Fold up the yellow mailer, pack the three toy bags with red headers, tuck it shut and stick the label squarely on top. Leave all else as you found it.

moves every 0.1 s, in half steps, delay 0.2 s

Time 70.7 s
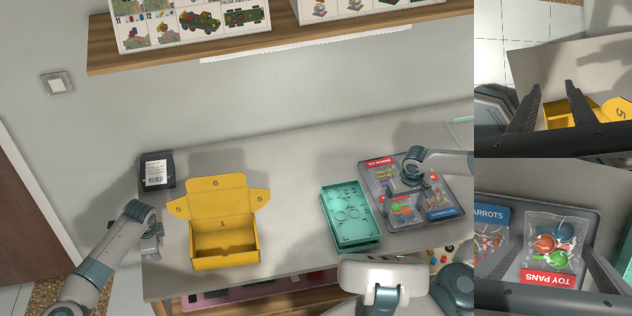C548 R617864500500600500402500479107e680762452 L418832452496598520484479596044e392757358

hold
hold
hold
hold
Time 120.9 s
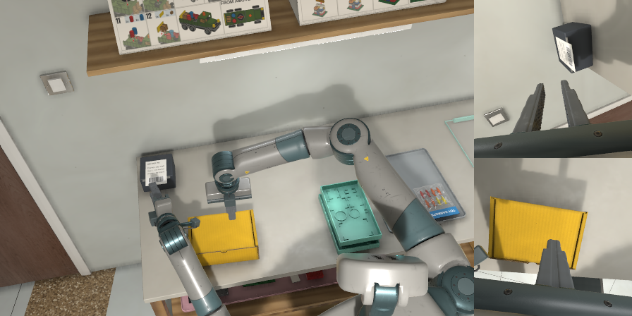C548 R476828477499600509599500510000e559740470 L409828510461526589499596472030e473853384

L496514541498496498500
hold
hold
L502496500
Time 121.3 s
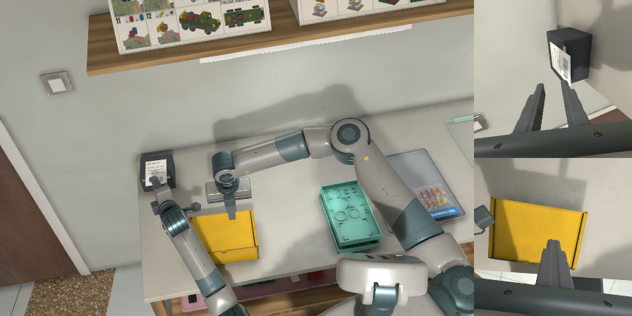C548 R476828477499600509599500510000e560740470 L408833520460532586508595469030e477845396

hold
L500508502
L499536506
L496560517
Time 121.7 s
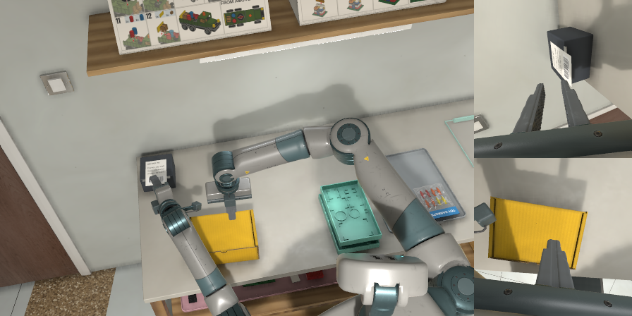C548 R476828477499600509599500510000e560740470 L408833520459532586508595469030e478845396

L494566539e487488511
L492552553e483472528
L493528553e483466534
L496510537e487472530
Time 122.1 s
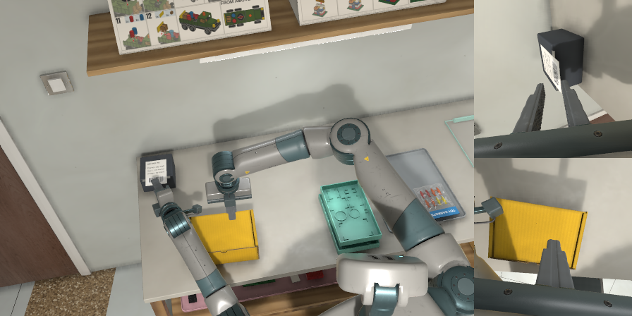C548 R476828477499600509599500510000e560740470 L407842524459532585508595469030e477845396

L500500520e492482519
Le495488511
hold
L502498498500498500500
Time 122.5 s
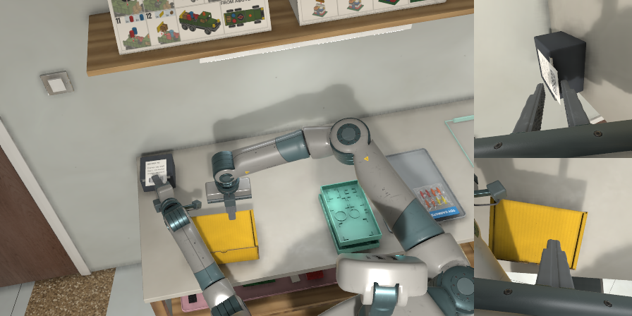C548 R476828477499600509599500510000e560740470 L406845531459532585507595469030e475841400

hold
L502498498500500500470
hold
hold
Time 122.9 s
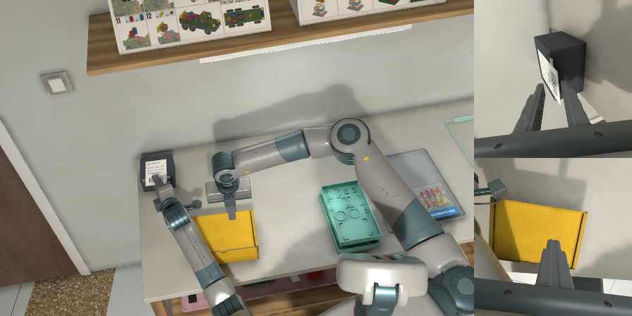C548 R476828477499600509599500510000e560740470 L406845531458532585508595469030e476841400

hold
hold
hold
L503464490
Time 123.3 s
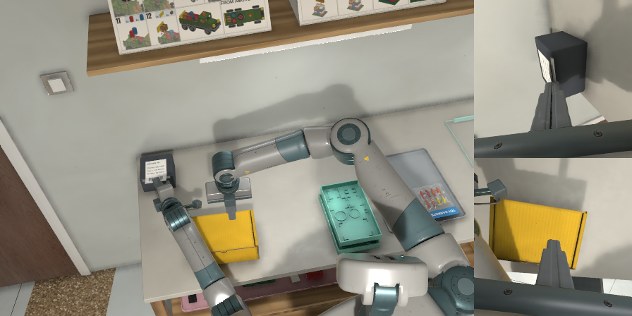C548 R476828477499600509599500510000e560740470 L406844531459531586507595469000e475841400

L504428481500502498500
L517402468502520498500
L534402458504542498500
L552428444504562496500
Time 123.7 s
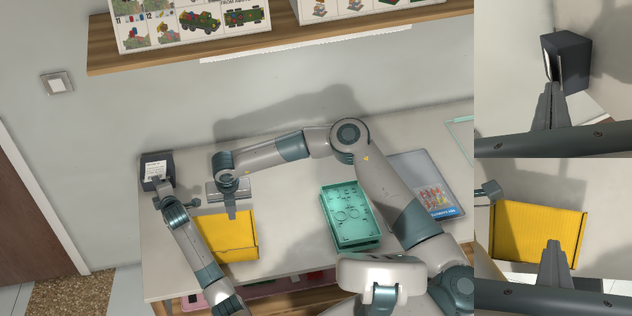C548 R476828477499600509599500510000e560740470 L406839529459531586507595469000e476841400

L572454434506576497500e379522418
L586474423506584497500
L598488413508590497500
L603490407510594497500
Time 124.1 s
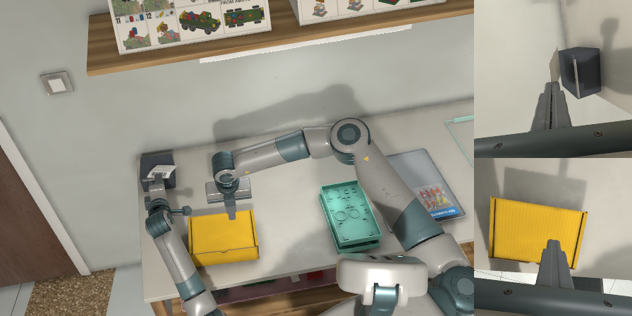C548 R476828477499600509599500511000e560740470 L414828521488530595499595470000e462844392

L604496399510596497500
L601496393510598497500
L599496387510598495500
L599498385510598495500
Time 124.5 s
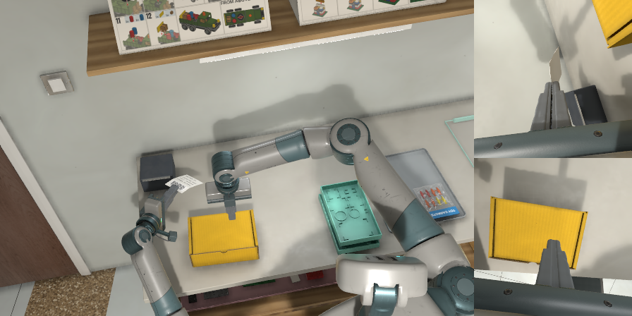C548 R476828477499600509599500510000e560740470 L430828507535526590486596477000e446845379

L594502382510598495500
L590508382508588497500
L580510385506566497500
L566512403504542500500
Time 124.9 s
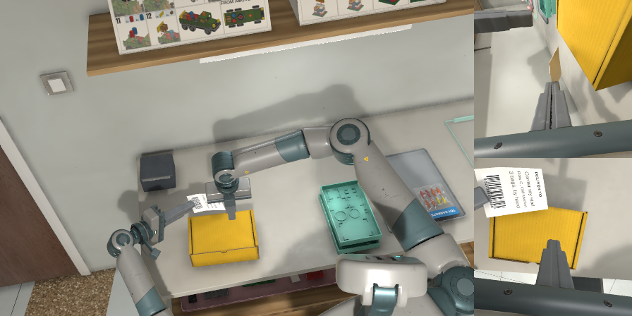C548 R476828477499600509599500510000e560740470 L446829489577522560480598491000e437839378

L543508435
L523502467
hold
hold
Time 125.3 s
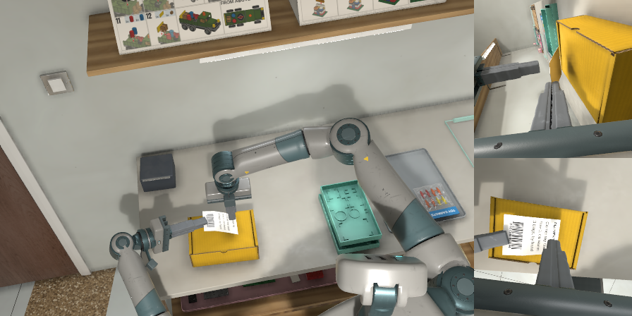C548 R476828477499600509599500510000e560740470 L455830475589520542479598498000e436840376

hold
L498510500
R502500498 L494524501500502500500
R502514500 L492536501
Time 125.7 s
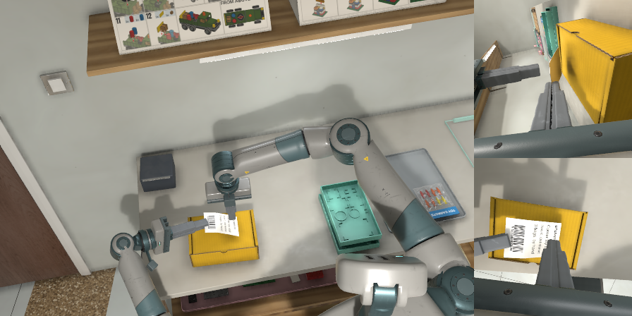C548 R476828477499600509599500510000e560740470 L456831475589520541479598498000e436840376

R500530500 L492540501
R500542502 L496542498
R500548502500502500500 L500540498
R502562500 L502530498
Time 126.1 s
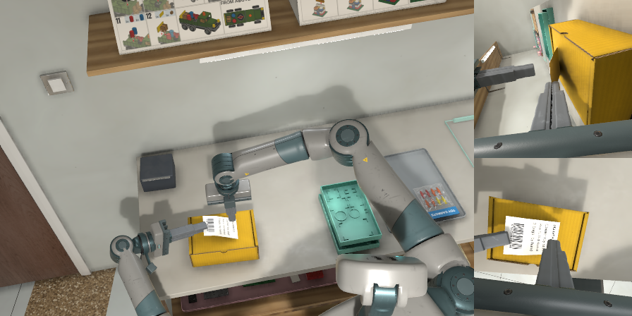C548 R475830477499600509599500510000e559742470 L454836475589520540479598498000e436840376

R502572500 L504516498500500500500
R502570498
R502556498
R504534500
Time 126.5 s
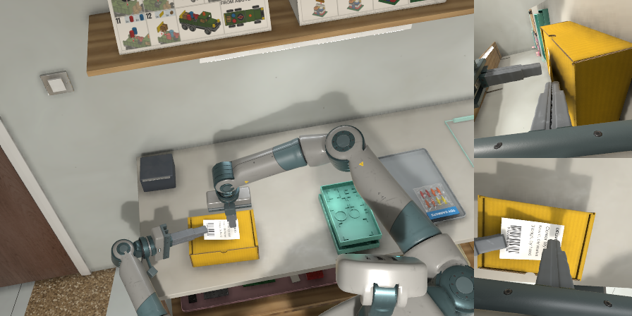C548 R475841478499600508600500510000e558747470 L454841475590520540479598498000e437841375

L502496500500500500512
hold
hold
hold
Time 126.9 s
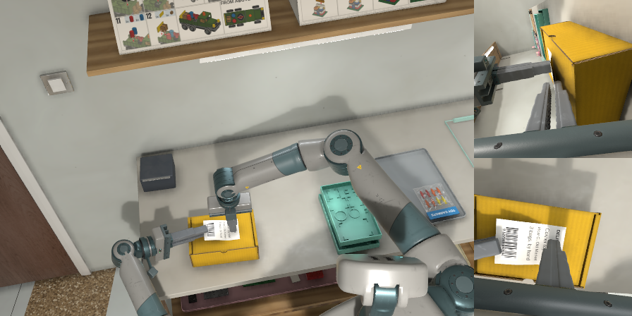C548 R475845477499600509600500510000e557751471 L454841475589519540479598498012e437841375

hold
L496492498
L486488497
L455486495
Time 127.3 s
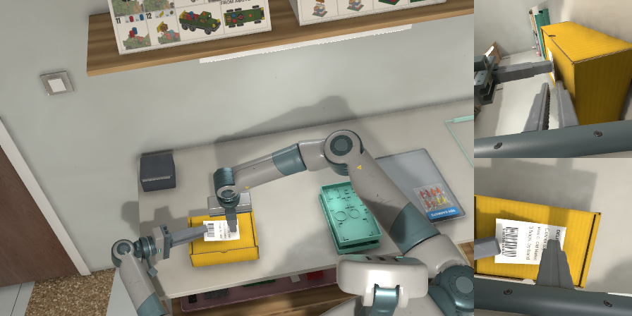C548 R475845477499600509600500510000e557751471 L454841475590519540480598498012e437841376

R502506500 L423486492
R498490498 L398478489
R488474497 L390468485
R461472494 L395452477e433424511
